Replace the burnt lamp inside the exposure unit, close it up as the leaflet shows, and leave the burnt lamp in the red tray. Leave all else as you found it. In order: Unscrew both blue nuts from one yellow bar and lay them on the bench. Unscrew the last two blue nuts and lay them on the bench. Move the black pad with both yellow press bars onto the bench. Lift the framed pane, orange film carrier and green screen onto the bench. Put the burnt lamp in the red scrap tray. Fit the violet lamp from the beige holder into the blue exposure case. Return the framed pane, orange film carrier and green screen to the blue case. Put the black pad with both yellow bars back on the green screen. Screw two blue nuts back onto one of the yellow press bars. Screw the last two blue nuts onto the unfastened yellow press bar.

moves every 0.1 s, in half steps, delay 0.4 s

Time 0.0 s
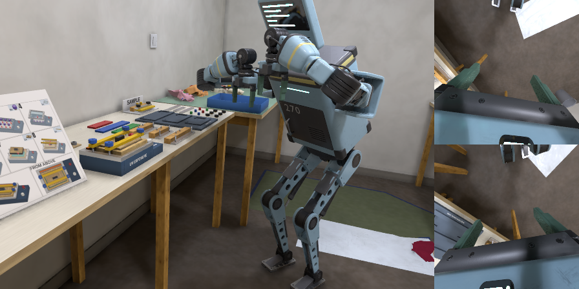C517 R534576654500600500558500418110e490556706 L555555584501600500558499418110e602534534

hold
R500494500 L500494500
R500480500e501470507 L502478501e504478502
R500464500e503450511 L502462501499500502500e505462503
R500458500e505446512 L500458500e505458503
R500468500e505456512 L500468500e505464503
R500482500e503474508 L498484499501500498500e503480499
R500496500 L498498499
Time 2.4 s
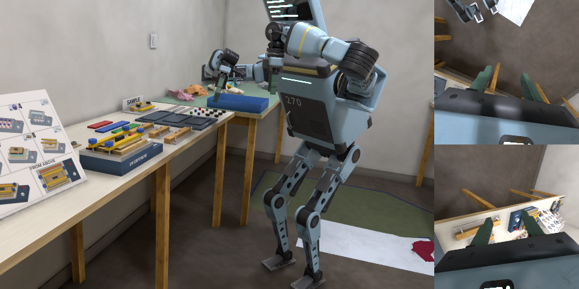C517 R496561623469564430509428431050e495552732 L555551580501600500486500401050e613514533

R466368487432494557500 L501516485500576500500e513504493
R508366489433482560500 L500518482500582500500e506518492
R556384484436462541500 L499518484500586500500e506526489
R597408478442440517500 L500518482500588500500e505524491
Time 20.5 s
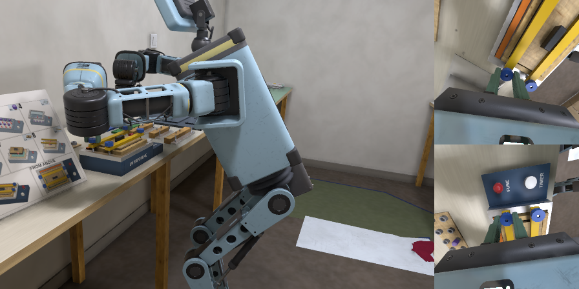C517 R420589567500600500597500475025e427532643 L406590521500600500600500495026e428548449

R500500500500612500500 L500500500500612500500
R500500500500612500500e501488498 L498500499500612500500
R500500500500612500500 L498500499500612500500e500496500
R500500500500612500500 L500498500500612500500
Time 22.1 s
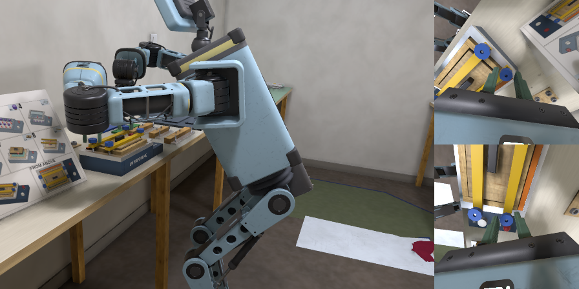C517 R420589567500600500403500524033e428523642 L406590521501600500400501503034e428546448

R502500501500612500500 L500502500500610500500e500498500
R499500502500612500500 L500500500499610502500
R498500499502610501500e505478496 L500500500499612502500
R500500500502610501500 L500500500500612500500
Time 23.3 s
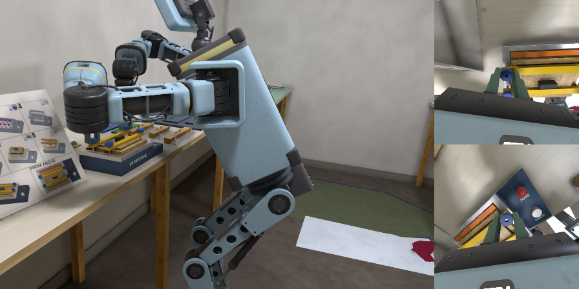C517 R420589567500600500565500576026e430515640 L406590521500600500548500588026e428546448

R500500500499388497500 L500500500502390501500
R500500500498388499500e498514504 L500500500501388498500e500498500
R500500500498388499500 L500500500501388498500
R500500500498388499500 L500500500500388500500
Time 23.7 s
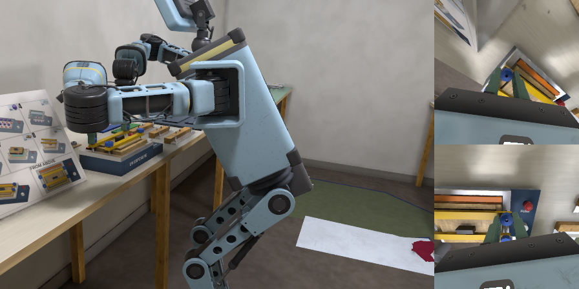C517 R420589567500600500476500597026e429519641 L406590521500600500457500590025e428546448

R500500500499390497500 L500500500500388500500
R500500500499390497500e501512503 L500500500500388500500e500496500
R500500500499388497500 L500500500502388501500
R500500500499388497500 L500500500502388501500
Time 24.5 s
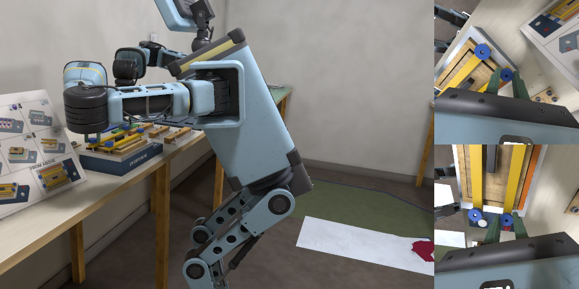C517 R420589567499600500404500473026e428526643 L406590521500600500411500454025e428546448

R500500500501390498500 L498500499502388501500
R500500500501388498500e498506499 L498500499502388501500e501496498
R500500500501388498500 L498500499501388498500
R500500500501388498500 L500500500501388498500
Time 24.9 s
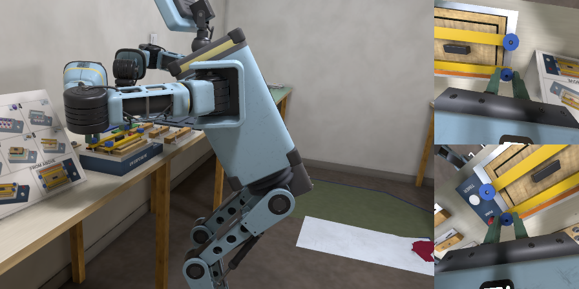C517 R420589567499600500467500406026e428528643 L406590521500600500487500401025e428547449

R500500500501388498500 L500500500500390500500
R500500500501388498500e499504497 L500500500502390501504e501498498
R501500498500390500500 L500500500502388501500
R501500498500418500500 L500500500500418500500
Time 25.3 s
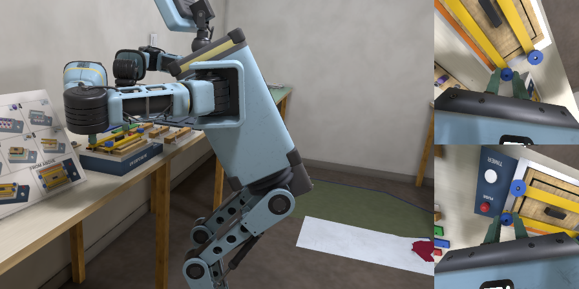C517 R420589567500600500540500408026e427531643 L405590521500600500558500419025e428547449

R500500500500464500500 L500500500500464500500
R500500500500492500500
hold
hold
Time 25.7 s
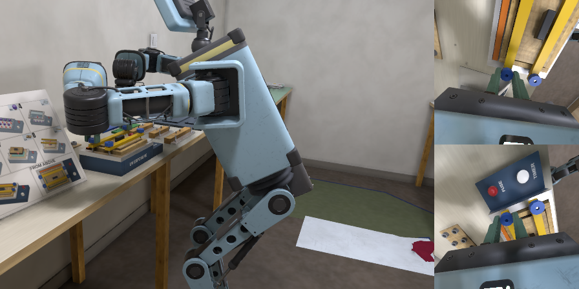C517 R420589567500600500596500472026e427532643 L406590521500600500600500492025e428547449

hold
R501500498500548500514 L500500500500548500514
R500500500500594500507e501490498 L500500500500594500509
R500500500500610500500 L500500500500610500500
R500500500500612500500 L500500500500612500500e500496500
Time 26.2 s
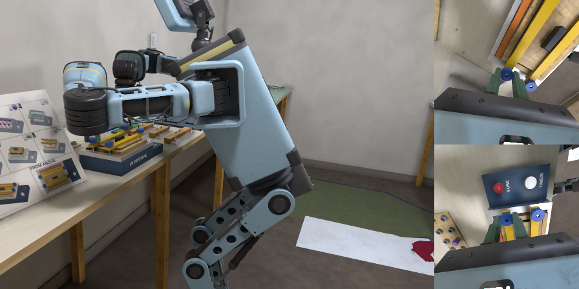C517 R420589567500600500597500475026e427532643 L406590521500600500600500495024e428547449

R500500500500612500500 L500500500500612500500
R500500500501612503500e501488498 L500500500499612502500
R500500500502612501500 L500500500499612502500e500498500
R500500500500610500500 L500498500500610500500
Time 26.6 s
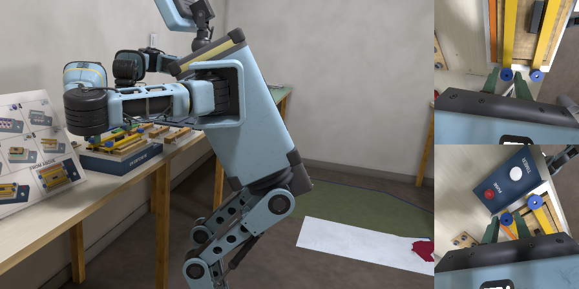C517 R420589567500600500560500420033e427531643 L406590521500600500575500434033e428547449

R500498500499610502500 L500500500500610500500e501494498
R500500500500612500500 L500502500500612500500
R500500500500612500500e503482499 L500500500500612500500
R500500500502610501500 L500500500499610502500
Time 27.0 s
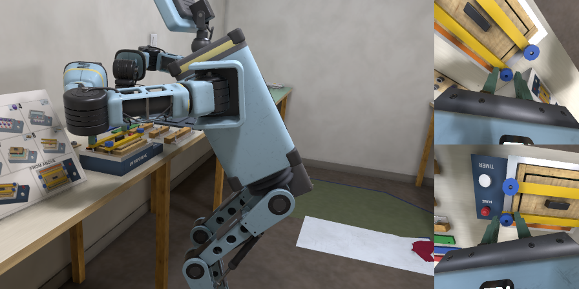C517 R420589567500600500479500402033e428528643 L406589521499600500499500400033e428547448

R500500500501610503500 L500500500499610502500
R500502500499612502500 L500500500497612501500
R499500502500612500500 L500500500498612499500e498494499
R500500500500612500500e503482495 L500500500500612500500
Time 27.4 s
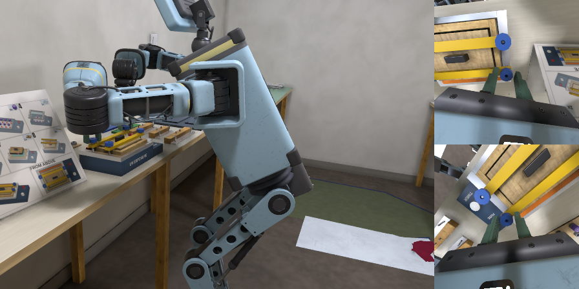C517 R420589567500600500408500461033e428525642 L406590521500600501418500443033e428546448

R500498500502612501500 L500500500499612502500
R500498500502610501500 L500498500499612502500
R500502500499610502500 L500500500500610500500
R500500500499612502500e505480496 L500500500500610500500
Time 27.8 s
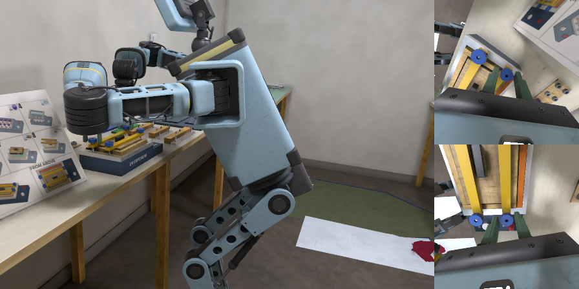C517 R420589567500600500406500534033e428523642 L406590521501600500401501514033e428546448

R500500500500612500500 L500502500499612502500e500494500
R500498500502612501500 L500500500499612502500
R499500502502612501500 L498500499500610500500
R500500500499610502500 L500500500500610500500
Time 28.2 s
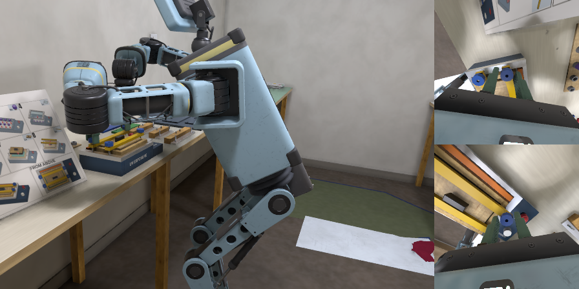C517 R420589567500600500464500593033e429519642 L406589521500600500446500584033e428546448

R500500500500604500487 L500500500499606502487e500496500
R500500500500536500500 L500500500500536500500
R500500500500446500500 L500500500500446500500
R500500500500398500500e496514503 L498498499500398500500
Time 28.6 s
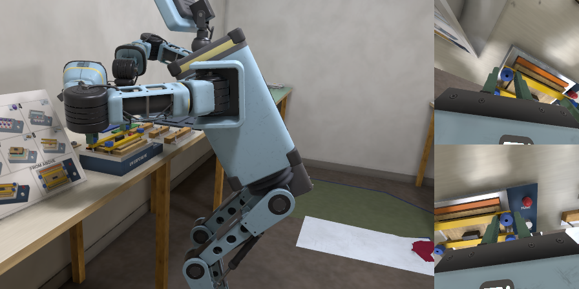C517 R420589567500600500547500588033e430515641 L405590521500600500527500596033e428546448

R500500500500388500493 L498500499500388500500
R500500500501388498504 L498500499500388500492e499498502
R500500500501388498500 L498500499501388498500
R500500500500388500500 L498500499501388498500
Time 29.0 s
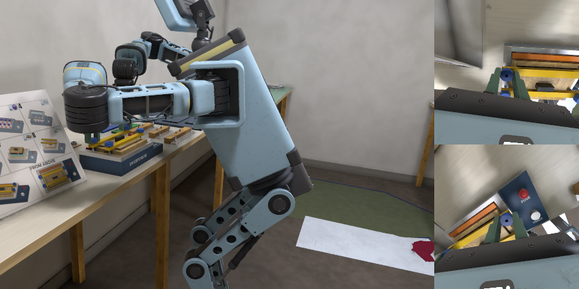C517 R420589567500600500548500587025e430516641 L406590521500600500530500595026e428546448

R500500500498390499500e500512504 L498498499500386500500e500498500
R500500500499390497500 L498500499500386500500
R500500500500388500500 L498500499500388500500
R500500500500388500500 L499500497500390500500e501498498
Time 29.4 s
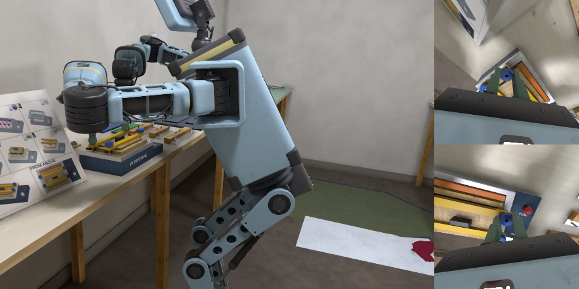C517 R420589567500600500465500594024e429521642 L406590521500600500448500585026e428546448

R500500500499388497500 L499500497502388501500
R500500500499388497500e499508502 L499500497500388500500
R500500500501388498500 L498500499500388500500
R500500500501390498500 L498500499501388498500
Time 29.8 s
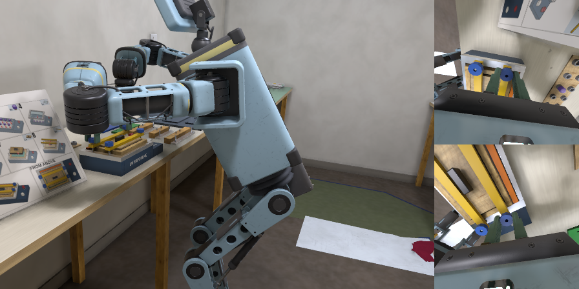C517 R420589567500600500403499526024e428524642 L406590521500600500400500506026e428546448

R500500500501390498500 L499500497501388498500e499498502
R500500500501388498500 L501500498500388500500
R500500500501388498500e498508499 L501500498500388500500
R500500500501388498500 L500500500503390499500
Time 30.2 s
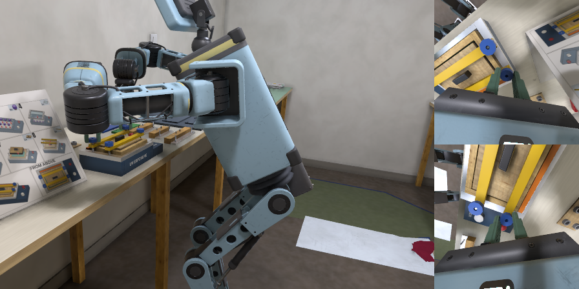C517 R420589567499600500412499453024e428526643 L406590521500600500423500436026e428547448

R500498500501388498500 L500500500503390499500e501498498
R500498500501388498500 L498500499503388499500
R500498500501388498500e499502497 L501498498502388501500
R500498500500390500500 L499498497500388500500
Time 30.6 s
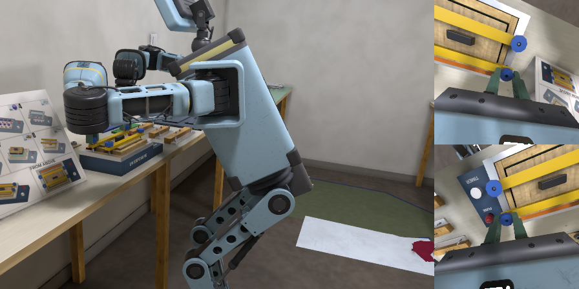C517 R420589567500600499478499403024e428529643 L406590521500600500498500400026e428547449

R500498500500390500500 L500500500500388500500
R500498500501388498500 L500500500500388500500
R500498500501418498500 L500500500500418500500
R500500500500464500500 L500500500500464500500
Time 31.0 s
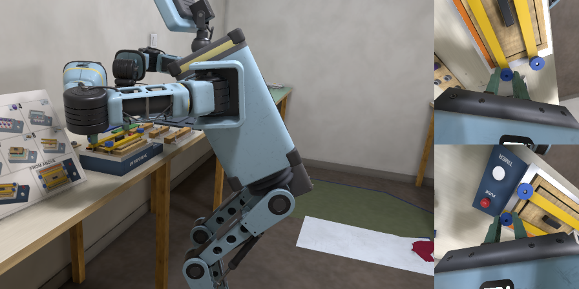C517 R420589567500600500567500426024e427530643 L406590521500600500580500441026e428546448

hold
hold
R500500500500548500515e500490500 L498500499500548500514e500492496
R500500500500596500509 L498500499500596500508
